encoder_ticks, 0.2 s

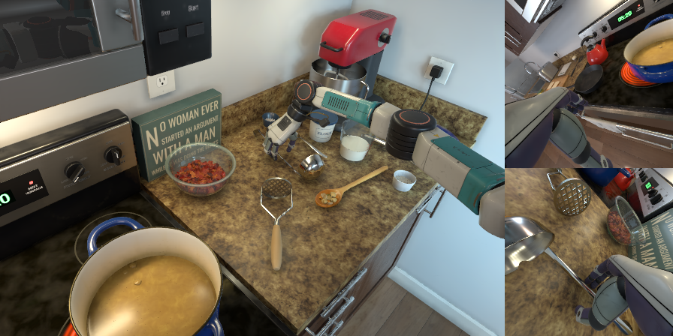R joints 70 78 -71 33 114 -71 -86, 395 -754 21, -9 -25 -97, 84 50 -20, 42, tips 15 19 122, 21 76 123, 4 76 123, -12 77 120, -27 79 107. L joints 92 48 -64 120 67 -98 64, 499 147 235, 0 0 -100, -100 0 0, 93, tips 15 10 122, 21 -103 119, 4 -105 123, -13 -106 119, -28 -102 98. Torso joints 422. Camera 529 175 713, -4 -77 -63, -100 0 6
2842,2930,1240,2420,3350,1238,1072,42,15,19,122,21,76,123,4,76,123,-12,77,120,-27,79,107,3090,2596,1320,3412,2807,928,2780,93,15,10,122,21,-103,119,4,-105,123,-13,-106,119,-28,-102,98,422

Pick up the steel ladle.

2849,2923,1238,2409,3339,1230,1073,33,15,24,122,21,72,123,4,70,123,-12,71,120,-27,75,108,3091,2596,1320,3413,2807,928,2780,93,15,10,122,21,-103,119,4,-105,123,-13,-106,119,-28,-101,98,422
